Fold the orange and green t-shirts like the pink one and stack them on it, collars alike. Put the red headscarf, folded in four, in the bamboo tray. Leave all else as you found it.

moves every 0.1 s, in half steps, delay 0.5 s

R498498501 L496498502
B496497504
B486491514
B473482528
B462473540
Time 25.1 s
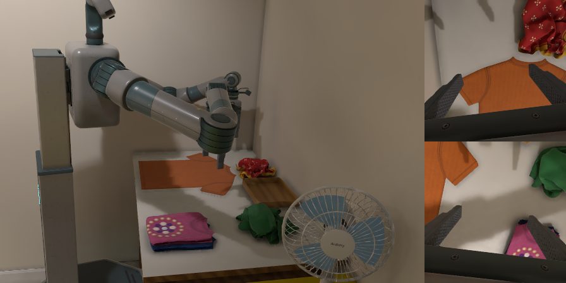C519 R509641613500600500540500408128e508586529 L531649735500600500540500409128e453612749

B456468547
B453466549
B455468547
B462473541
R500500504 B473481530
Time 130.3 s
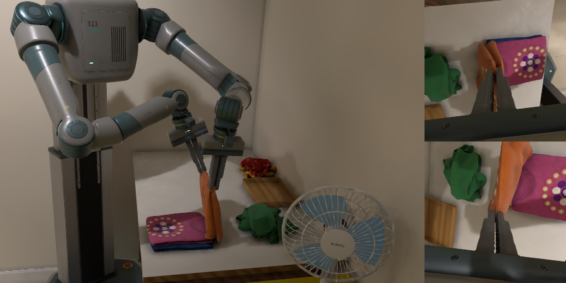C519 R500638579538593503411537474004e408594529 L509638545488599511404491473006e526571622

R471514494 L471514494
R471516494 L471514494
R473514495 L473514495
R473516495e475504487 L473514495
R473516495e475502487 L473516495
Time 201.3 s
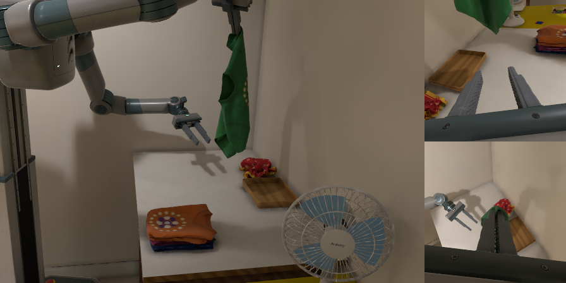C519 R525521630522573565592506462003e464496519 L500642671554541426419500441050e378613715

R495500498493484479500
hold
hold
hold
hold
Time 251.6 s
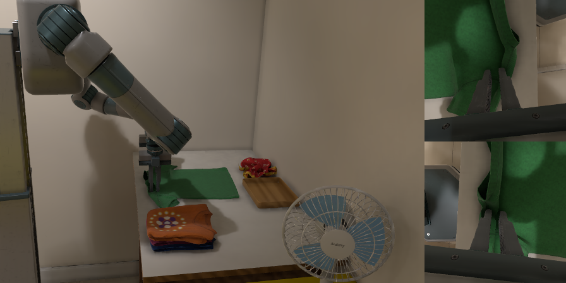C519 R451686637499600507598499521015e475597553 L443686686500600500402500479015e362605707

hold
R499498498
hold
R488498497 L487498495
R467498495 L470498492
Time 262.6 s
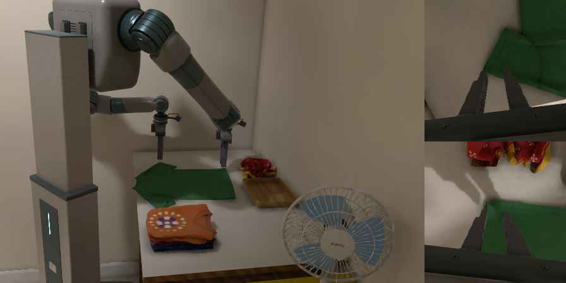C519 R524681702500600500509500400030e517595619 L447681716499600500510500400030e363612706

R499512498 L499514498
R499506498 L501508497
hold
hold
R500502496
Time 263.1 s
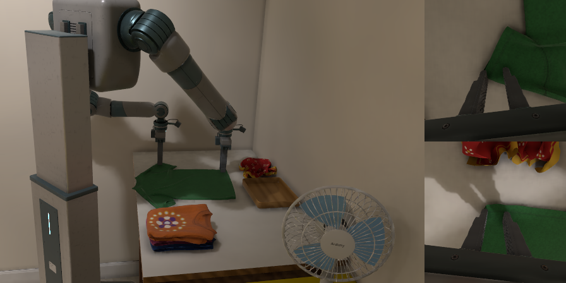C519 R524688702500600500509500400030e514597621 L447688716499600500510500400030e364613704

R499502494500500500497 L499504494
R500502491 L500504491
R500502491500500500490 L499504489500500500493
R499502489500500500495 L499504489
R499502489500500500497 L499504489500500500492
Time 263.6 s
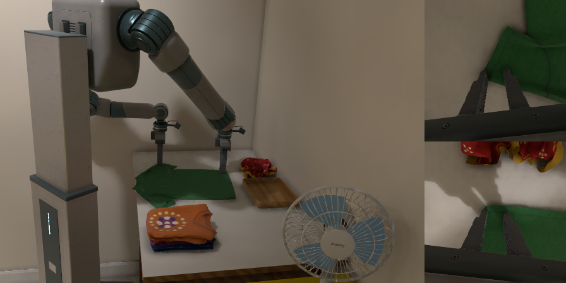C519 R524688702500600500509500400030e514597621 L447689716500600500510500400030e364613704

R499502489 L498504490
R500502491498500501492 L498504490500500500497
R500502491 L498504490
R500502491498500501497 L498504490500500500495
R499502489500500500500 L499504489
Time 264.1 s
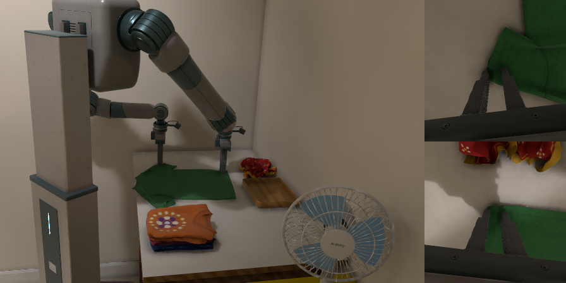C519 R524688701500600501510500400021e515597619 L448689715500600500510500400018e364613703

R499502489
L499504492
hold
hold
R500502496498500501497 L498504496498500501497
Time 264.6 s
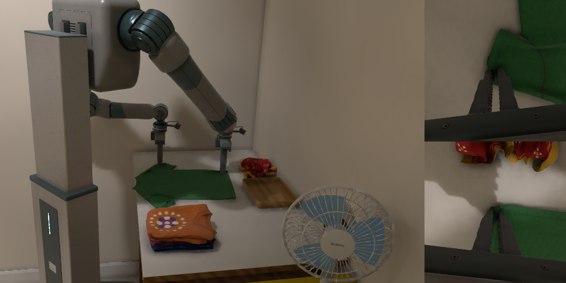C519 R524688700500600500510500400011e515597618 L448689714500600501510501400011e363613703

R502502495498500501506
R500502496
hold
hold
R500502496500500500490 L497504497500500500495
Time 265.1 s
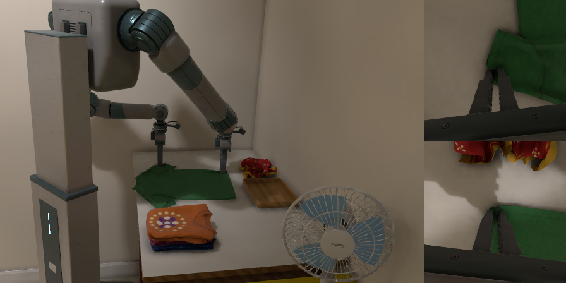C519 R524688699500600500510500400007e515598617 L448689713500600500510500400007e364614703

hold
hold
hold
hold
hold
hold
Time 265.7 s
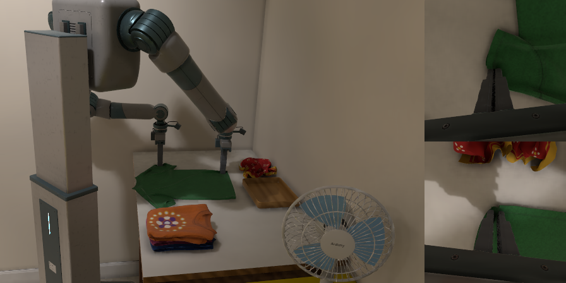C519 R524688699500600500510500400005e515598618 L448689713501600500510500400002e363614703

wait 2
R500498496502500499500e507496497 L498492495503500501500
R499494494504500500500 L499480492505500502500
R501488493507500501500 L499468487507500501500
R499484492507500501500 L501460484507500501500
R500480491509500500500 L501456478509500500500
R500480491512500501500 L501454473510500502500
R500480491512502501500 L500452467512500501500
R501482488512502501500 L502452462512500501500
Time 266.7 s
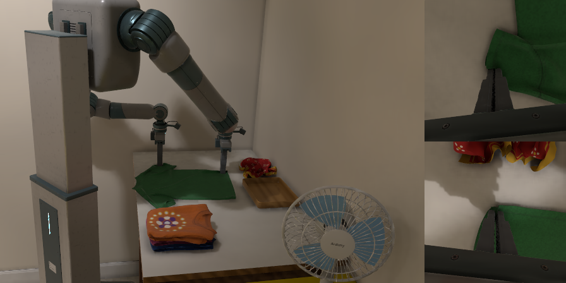C519 R525688699500600502510502401005e517598615 L448687713500600502510502400002e363614702

R499482487512500501500 L503452454512500501500
R501480484512500501500 L505454449512500503500
R499480483514500502500 L504458441512500503500
R500484480514500502500 L505462434514500502500
R500486480514500502500 L505468429514500502500
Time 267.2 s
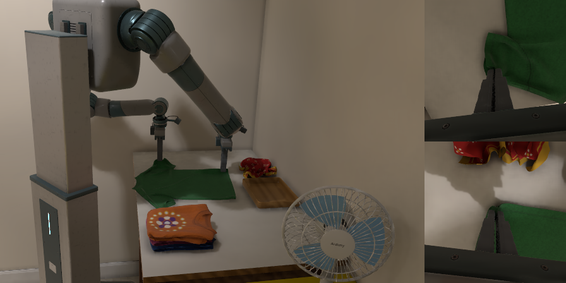C519 R525684697499600509509509401005e520599607 L448677707500600509510509401002e364614701

R501488478513500500500 L506474427514500502500
R502490479513500500500 L505482425514500502500
R502492479514500502500 L506490422514500502500e540510471
R500496480514500502500 L507498420513500500500e557488514
R499498478514500502500 L506504422513500500500e576466551
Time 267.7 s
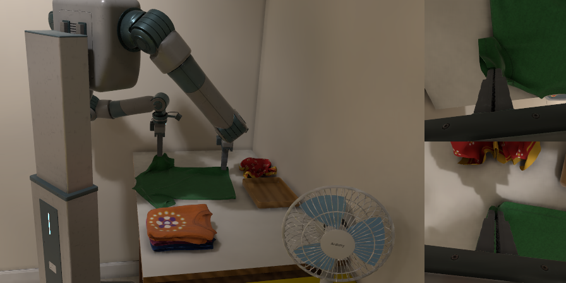C519 R525681694498598519509519402004e523601596 L449668695499598519509519402002e369617696

R499504478513500500500 L504514428512500501500e585458556
R501504482516500501500 L502522433512498503500e584464534
R501506482514500502500 L500528438510498502500e574476508
R499504483514500502500 L502530442512500501500e563488489
R499508483513500500500 L503534448510500502500e547500474
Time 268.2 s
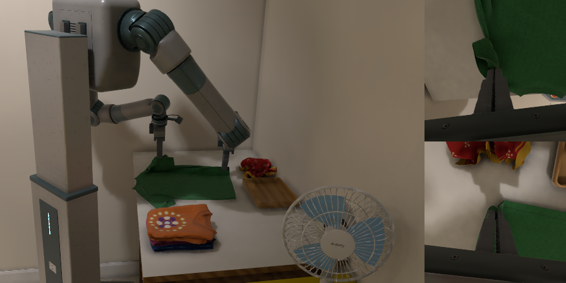C519 R525679690497596529509529405004e525603585 L451665679498595530509530405002e379617694

R499508487513500500500 L503536454512500501500e536508464
R498510490513500500500 L502538462510500502500
R499510494511500499500 L498538468509500500500
R499512492509500500500 L500536476509500500500
R498510496509500500500 L500534480509500500500
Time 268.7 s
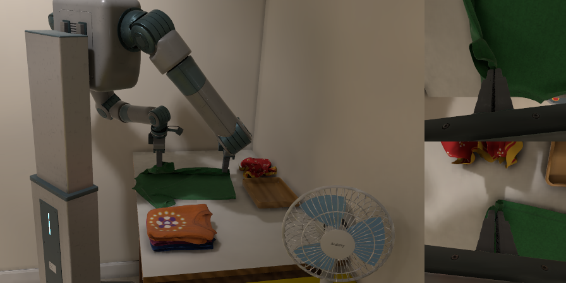C519 R526680686496592538509539408004e525604575 L453671665497592539509540409002e395613695

R498508496509500500500 L500530485509500500500
R497506497509500500500 L497526488506500499500
L498516495
R497500499
L497502499
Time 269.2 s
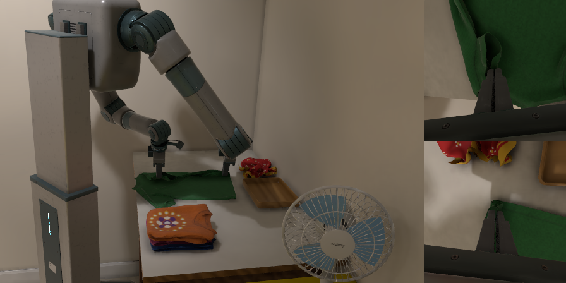C519 R526683684495589546508546412004e523605569 L454679657495588546509547412002e399615687

hold
hold
hold
hold
hold
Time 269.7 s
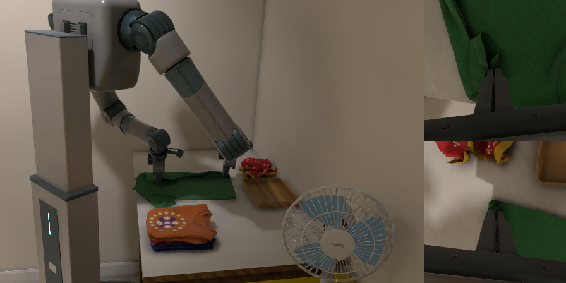C519 R526684683495586550508550414004e523606567 L454683655495587550509550414002e399616684

R496498502
hold
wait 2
R496496502496500500500 L499498489496500500500
R495496504490500498500 L500496480491500500500
R496496506486500498500 L500496476488500499500
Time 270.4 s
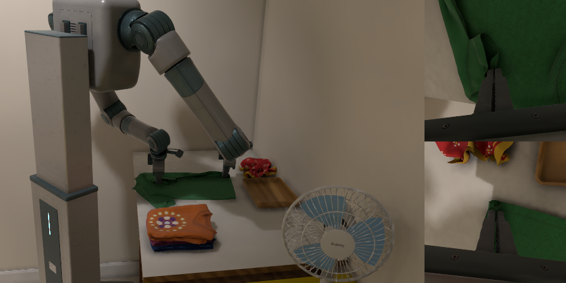C519 R526685683495586550508550414004e523606567 L454684655495587549509550414002e399617683

R496496506484500499510 L500498480486500498510
R496498502478500499506 L498500490479500497508
R498498501471500498510 L498500496471500498510
R498498501465500496500 L498500501465500496500
R498498501465500496510 L498498501465500496510
R497498499463500497500 L496498502465500496500e461488550
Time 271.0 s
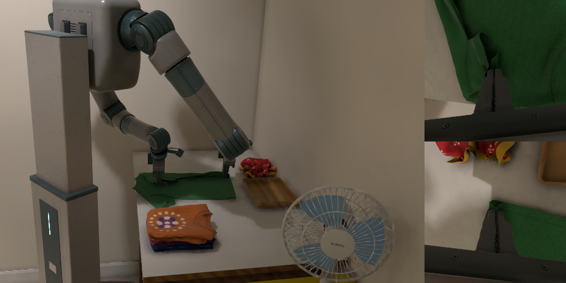C519 R526684684496589546509546412004e523606570 L454683653495589546509546412002e399617683

R497498499463500497510 L498498501465500496511
R497496499463500497500 L499500503463500497500
R497498499465500496500 L498500501465500496500
R498498496476500496500 L499502498476500496500
R498502496 L498506495
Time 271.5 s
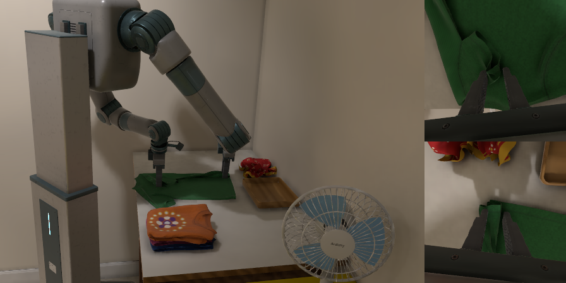C519 R526685685497597524509524403030e524603586 L454684652497597524510524403031e391616692

R499504492 L499508489497500499500
R499504489 L500508485
R500504487 L501506482
R501502484 L500504480500500500497
R501500482 L501502478
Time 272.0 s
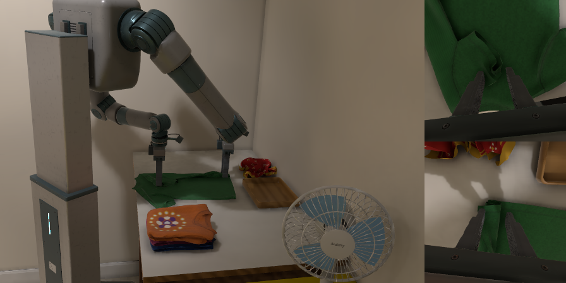C519 R526685685500600501510501400040e522600601 L454684652500600501510501401042e383614698

R499500478500500500497e510496484 L500500476
R499500474 L500498471
R499500470 L501498469
R502498466 L502500466
R502498466 L502500466500500500497
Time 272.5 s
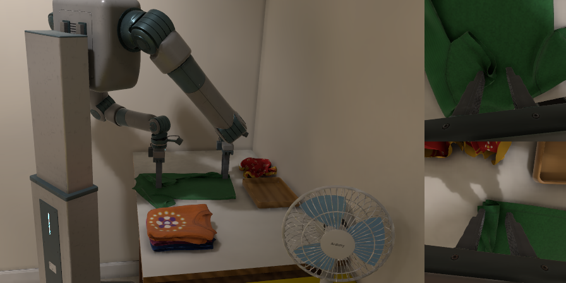C519 R526686682500600500510500400040e523601598 L454686649500600500510500401039e384615696

R503498463 L501500464
R500500462 L501500464
R500500461 L501500464
R502498462500500500497 L501498464500500500497
R502498462 L501498464
